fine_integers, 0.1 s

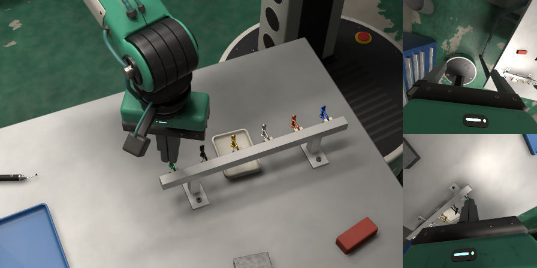R 382 -610 80, 1 0 -100, -61 -80 0, 0. L 574 -73 321, 0 0 -100, 0 -100 0, 110. Camera 883 -813 887, -51 26 -82, 47 88 -1
38159,-60975,8007,29756,-10045,134,48,57384,-7269,32125,-31401,-11,37,11000

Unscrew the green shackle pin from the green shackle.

38063,-60847,7972,31267,-3235,116,1148,57343,-7291,32138,-31409,-5,16,11000
